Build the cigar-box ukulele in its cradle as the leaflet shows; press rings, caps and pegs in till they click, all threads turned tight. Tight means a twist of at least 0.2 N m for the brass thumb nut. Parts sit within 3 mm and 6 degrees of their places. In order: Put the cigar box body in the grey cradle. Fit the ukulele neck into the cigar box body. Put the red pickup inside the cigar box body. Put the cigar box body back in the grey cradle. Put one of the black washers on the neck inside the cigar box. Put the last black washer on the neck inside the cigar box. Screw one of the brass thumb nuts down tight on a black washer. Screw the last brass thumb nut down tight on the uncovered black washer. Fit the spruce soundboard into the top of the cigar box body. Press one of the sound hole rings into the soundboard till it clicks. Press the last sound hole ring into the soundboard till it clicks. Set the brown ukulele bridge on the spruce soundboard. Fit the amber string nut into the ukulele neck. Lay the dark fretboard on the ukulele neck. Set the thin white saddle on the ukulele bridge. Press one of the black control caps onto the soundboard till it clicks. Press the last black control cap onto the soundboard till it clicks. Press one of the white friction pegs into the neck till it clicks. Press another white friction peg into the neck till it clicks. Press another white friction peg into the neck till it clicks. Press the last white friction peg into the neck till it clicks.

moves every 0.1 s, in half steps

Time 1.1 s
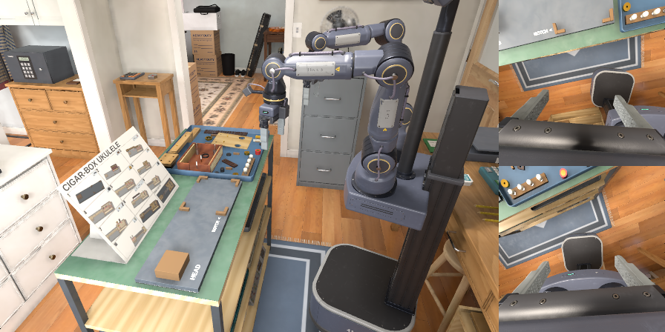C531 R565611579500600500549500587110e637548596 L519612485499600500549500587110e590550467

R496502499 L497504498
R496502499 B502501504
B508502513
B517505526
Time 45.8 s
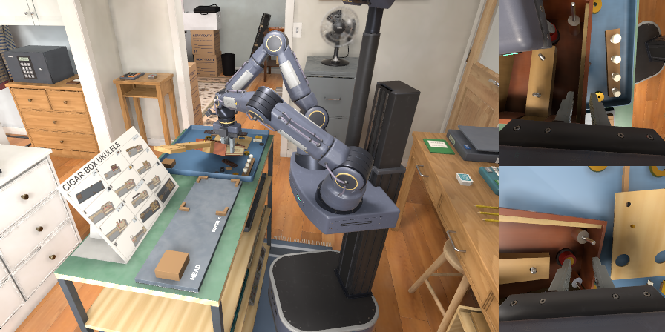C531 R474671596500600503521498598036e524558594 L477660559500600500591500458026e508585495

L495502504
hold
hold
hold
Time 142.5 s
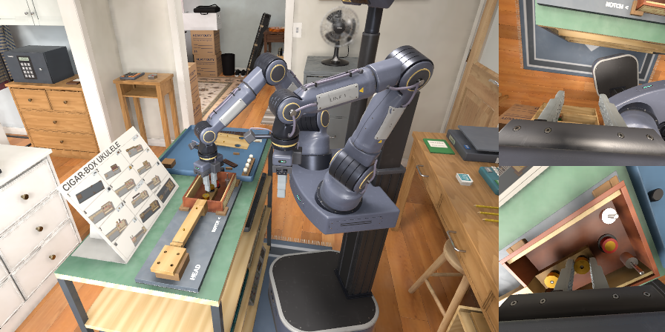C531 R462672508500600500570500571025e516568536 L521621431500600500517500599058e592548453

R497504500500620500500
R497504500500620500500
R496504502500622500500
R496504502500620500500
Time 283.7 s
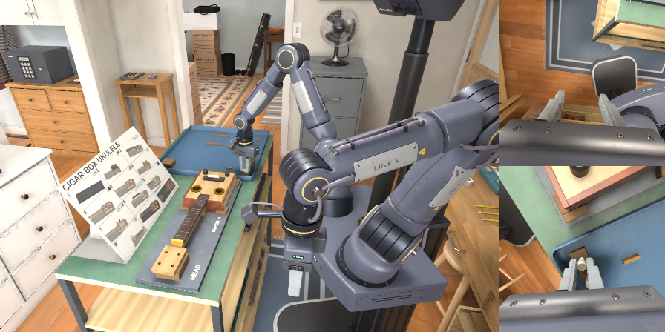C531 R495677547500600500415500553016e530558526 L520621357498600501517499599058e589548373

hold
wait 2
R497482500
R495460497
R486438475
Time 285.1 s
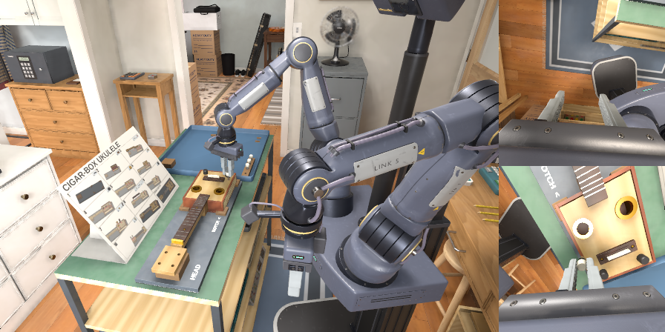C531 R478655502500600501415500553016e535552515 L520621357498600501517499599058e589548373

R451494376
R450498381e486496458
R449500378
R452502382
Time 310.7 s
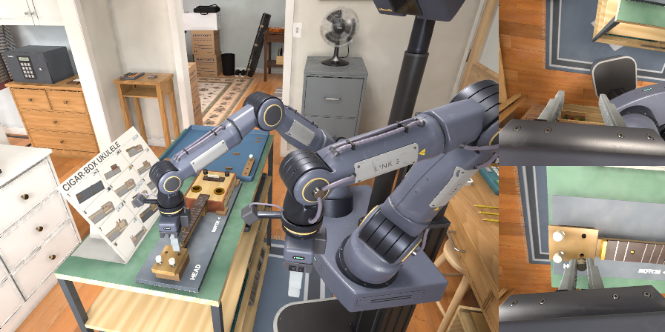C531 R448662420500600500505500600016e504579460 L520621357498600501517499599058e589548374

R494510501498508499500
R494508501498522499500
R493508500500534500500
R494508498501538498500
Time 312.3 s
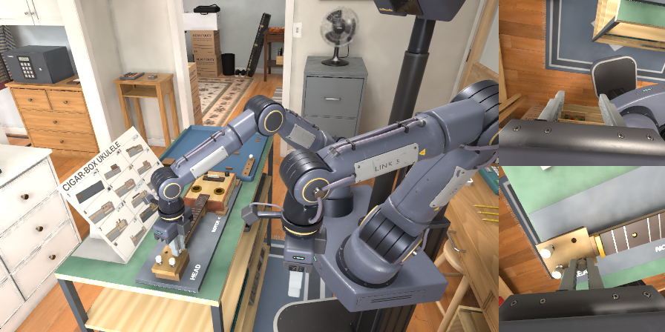C531 R448666420500600500546500589016e504580457 L520622357498600501517499599058e589548373

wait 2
L496502499
hold
R496504499501498498510
hold
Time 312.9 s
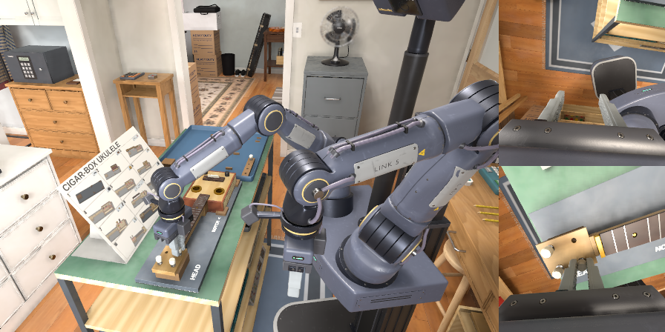C531 R448666420500600500546500589016e504580457 L520622357498600501517499599058e589548374

hold
hold
R494500498
R494484501
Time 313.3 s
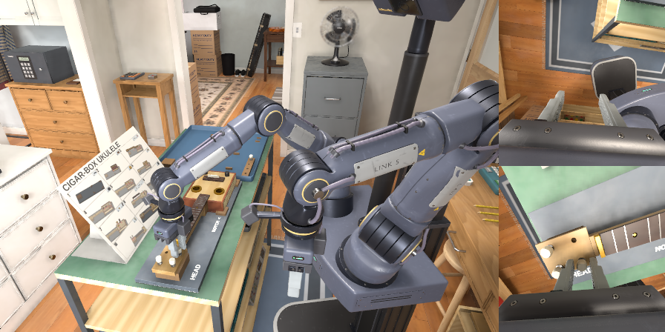C531 R448665420500600500545500589026e504580457 L520622357498600501517499599058e589548374

R495464507
R508460540
R522468579500498500500
R533478609
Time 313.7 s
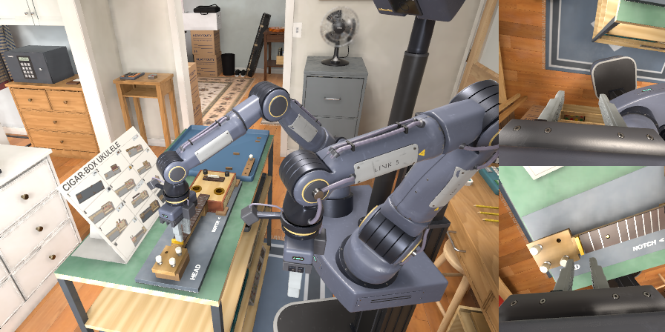C531 R451658432500600500545500590026e508572463 L520622357498600501517499599058e589548374

R538484623
R539492624501498498500
R539494628501496498500
R538498626
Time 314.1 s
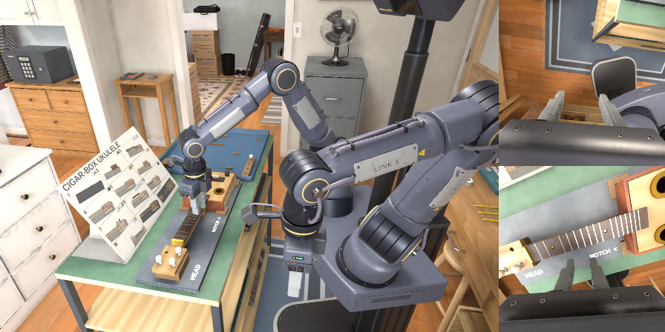C531 R460656458500600500543500590026e515560480 L520622357498600501517499599058e589548373

R538498626500498500500
R540500627
R538500626501498498500
R538500626501498498500
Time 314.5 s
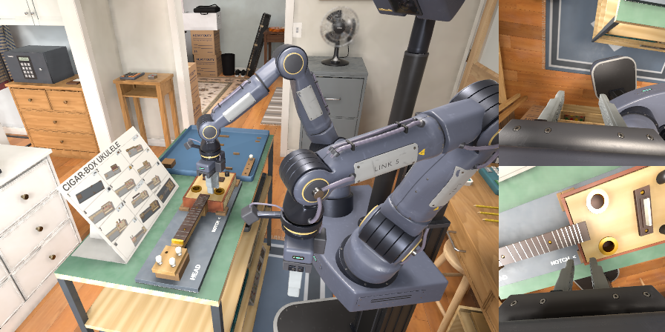C531 R469656485500600500542501591026e524554496 L520622357498600501517499599058e589548373

R538500626501498498500
R539502624501498498500
R540504627
R538504626501498498500
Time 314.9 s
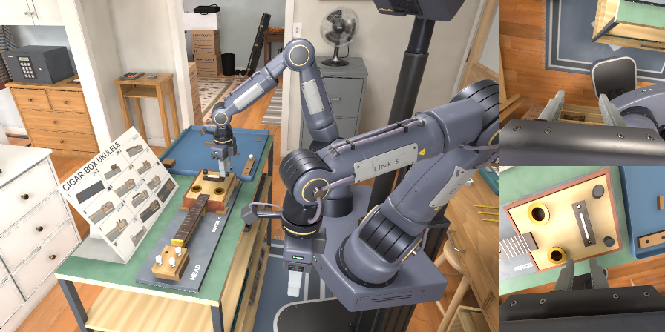C531 R478656512500600499540501591026e532551509 L520622357498600501517499599058e589548373

R538504626
R538506626501498498500
R540508627502498501500
R540510627502498501500
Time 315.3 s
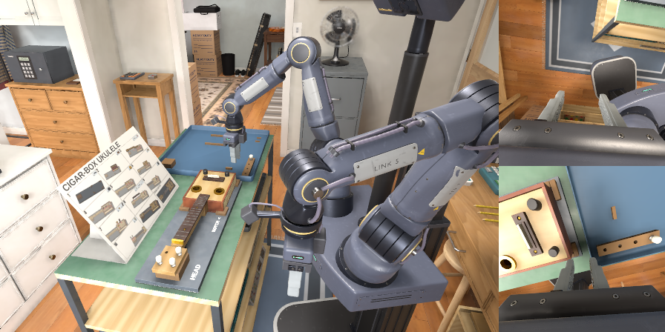C531 R487657541500600499539501592026e538551518 L520622357498600501517499599058e589548373

R539512624
R540518627501498498500
R540522627
R537530617501498498500
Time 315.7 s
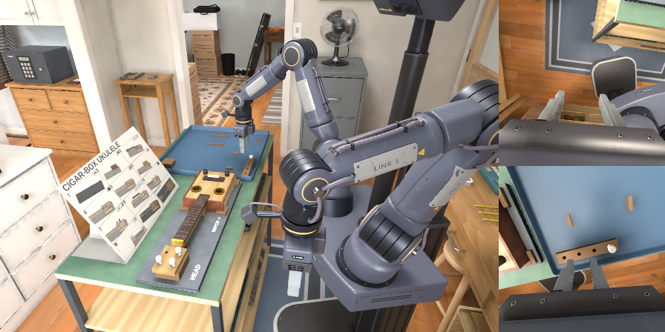C531 R495661564500600499538501593026e535554522 L520622357498600501517499599058e589548373

R532538604
R520540568
R511540540
R502526514 L497502498
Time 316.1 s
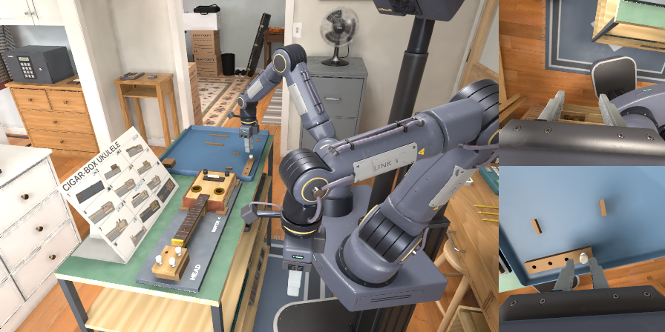C531 R499669577501600499537501593026e528560528 L520622357498600501517499599058e589548373

R499512504502500501500
hold
hold
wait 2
R498500499
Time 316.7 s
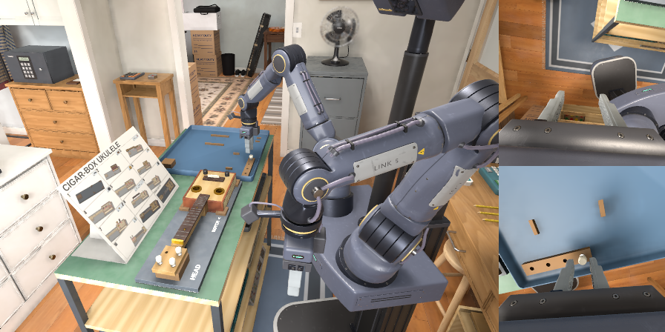C531 R499669577500600500537500593026e528560529 L520622357498600501517499599058e589548373

hold
hold
hold
R506522499
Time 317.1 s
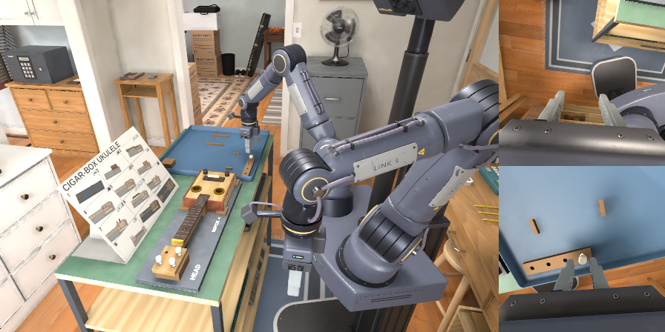C531 R500670577500600500537500593026e527560529 L520622357498600501517499599058e589548373

R511540498
R508546499
R501538498
R497524500
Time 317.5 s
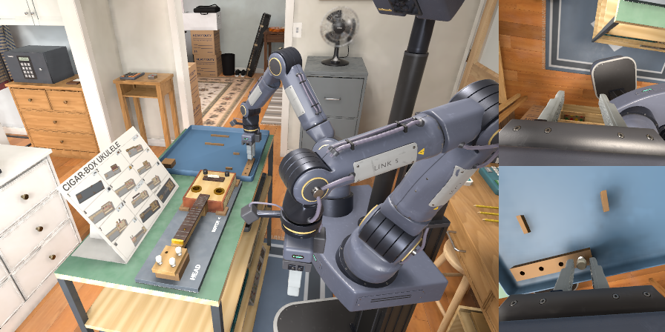C531 R501677577500600500537500593026e525563531 L520622357498600501517499599058e589548373

hold
hold
R498502499501500498474
hold
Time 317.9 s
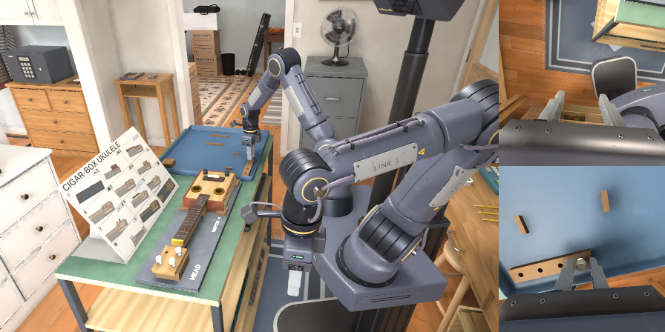C531 R501678577500600500537500593026e524563531 L520622357498600501517499599058e589548373

hold
R497502500
hold
hold
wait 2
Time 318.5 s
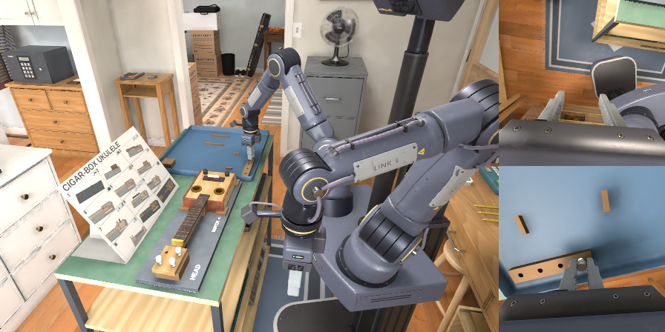C531 R501678577500600500537500593016e524564531 L520622357498600501517499599058e589548373

R498482499
R496460495
R486438471
R473430441
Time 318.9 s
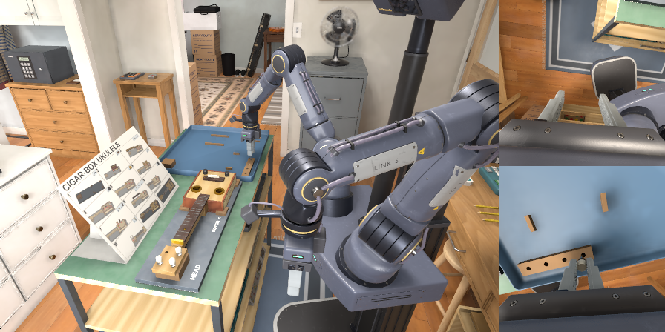C531 R500670575500600500537500593016e528559528 L520622357498600501517499599058e589548373

R459436412
R452452392
R447468381
R444476379
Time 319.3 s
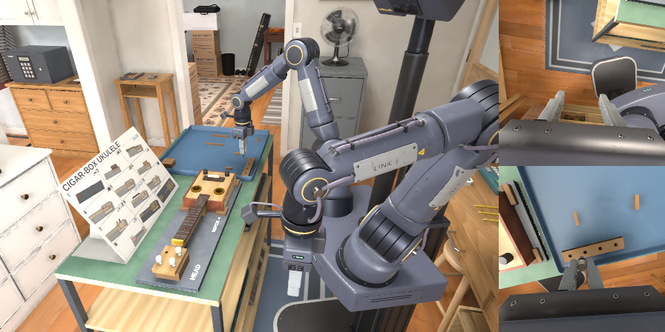C531 R492659553500600501537499593016e537553520 L520622357498600501517499599058e589548373

R442482378
R446488380e536484481
R444492379e525486479
R444494379e518488478
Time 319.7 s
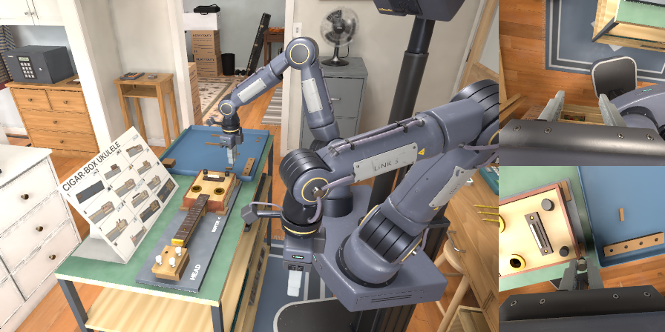C531 R481656527501600501537499593016e535551513 L520622357498600501517499599058e589548373

R442496378
R444498379499502502500
R444500379
R444500379
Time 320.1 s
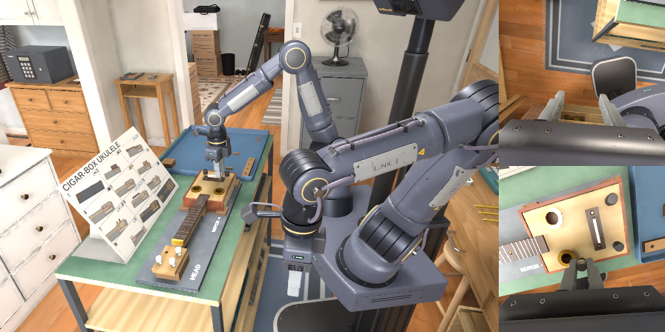C531 R471655501500600500538500593016e527552504 L520622357498600501517499599058e589548373

R442500375
R443500376
R443500376
R444502379
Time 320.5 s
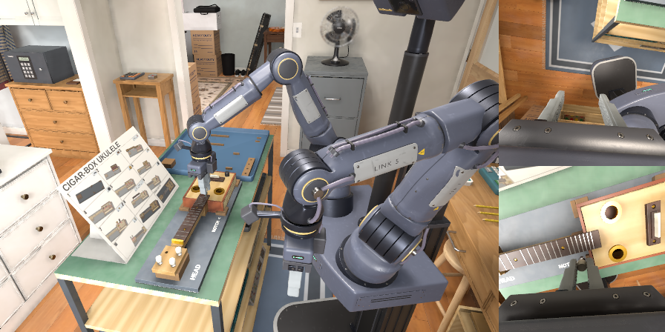C531 R460655475500600500538500593016e518557490 L520622357498600501517499599058e589548373

R444502379
R446502386
R449502390
R448506394500502500500
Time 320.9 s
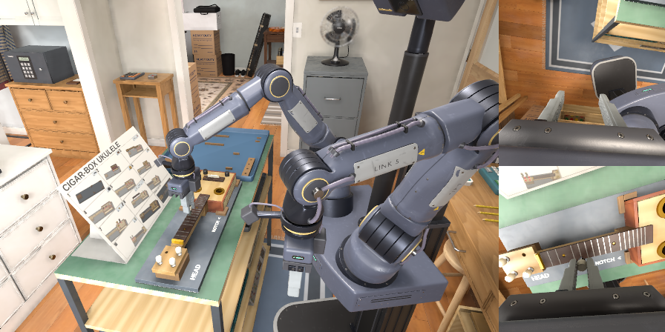C531 R450655451500600500538499593016e510565476 L520622357498600501517499599058e589548374

R449506395
R452508405
R456510410
R458516418497500500500
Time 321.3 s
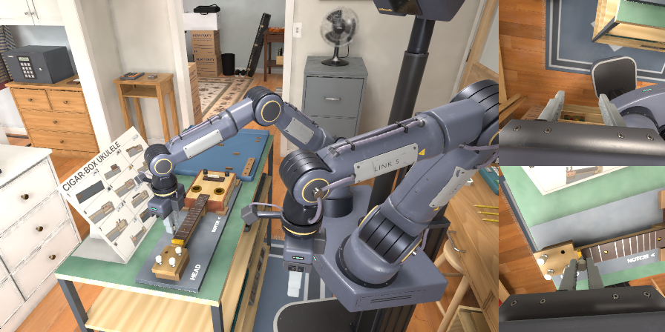C531 R442656430501600501539499592016e503578463 L520622357498600501517499599058e589548374

R468526448
R480534473499500502500
R489524492
R492510497
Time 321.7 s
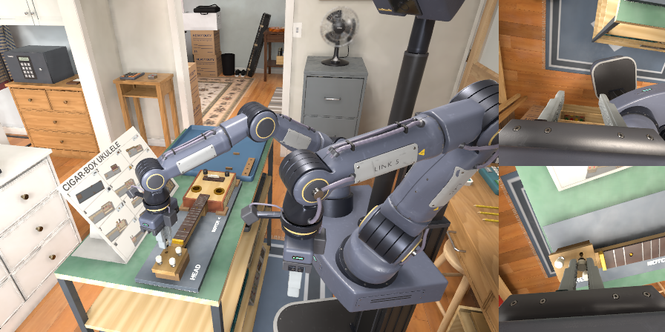C531 R439661422500600500539500592016e499585458 L520622357498600501517499599058e589548374

hold
hold
R493504500
R490508500
R490510500
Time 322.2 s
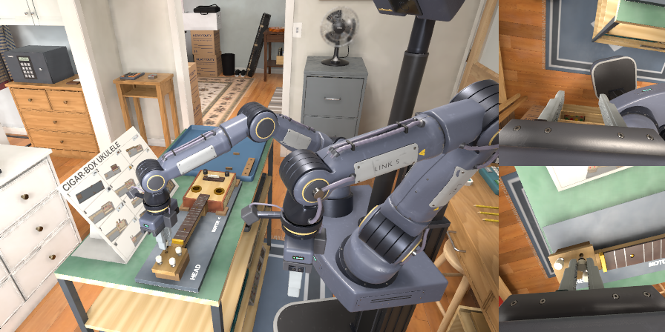C531 R438662423500600500539500592016e499586458 L520622357498600501517499599058e589548374

R488510499
R491510499501510498500
R491510499501524498500
R493508500500534500500
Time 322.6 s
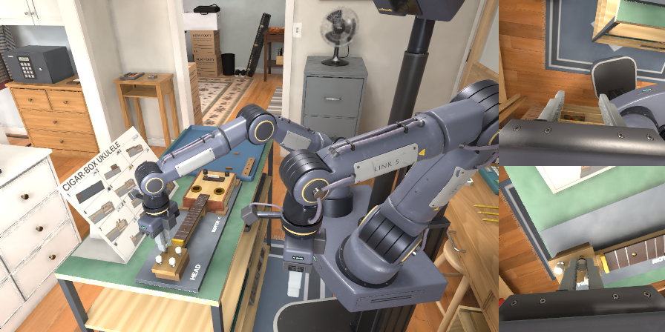C531 R438664423501600500549500587016e499587457 L520622357498600501517499599058e589548374

R491506499500538500500
R493506500500538500500
R494508498500538500500
R491510499500530500500
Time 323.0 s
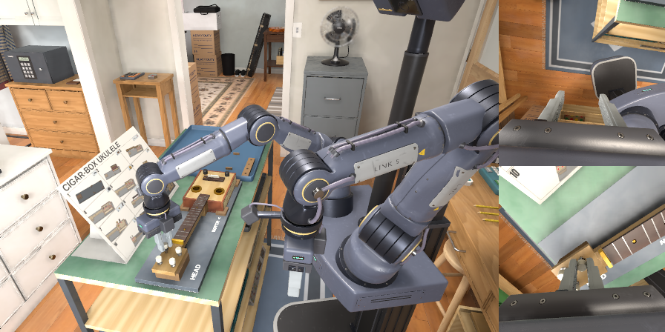C531 R438664423500600500570500571016e499587456 L520622357498600501517499599058e589548374

R491514499500516500500
R493516500
R493518500
R493520500
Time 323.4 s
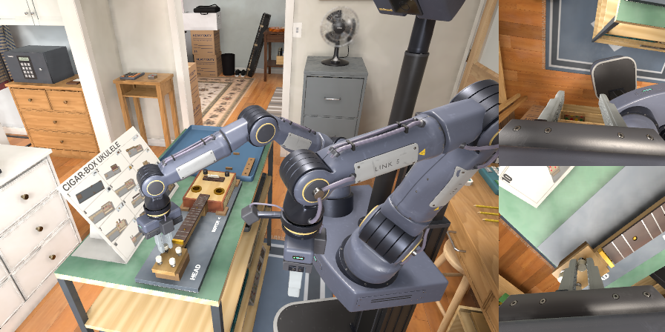C531 R438666423500600500573500568016e499587456 L520622357498600501517499599058e589547374

R493524500
R493524500
hold
hold
R496512499
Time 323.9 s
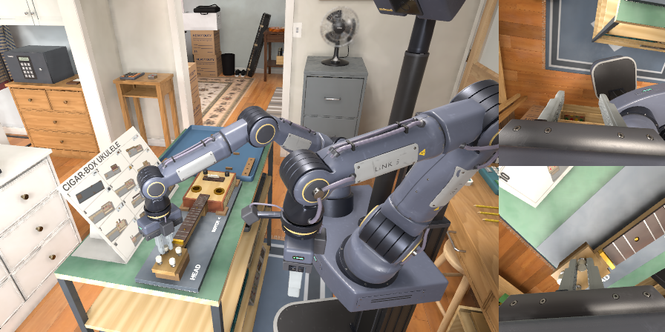C531 R438667423500600500573500568016e499588456 L520622357498600501517499599058e589548373

R497510498
R498506499
R501504498
R500502500
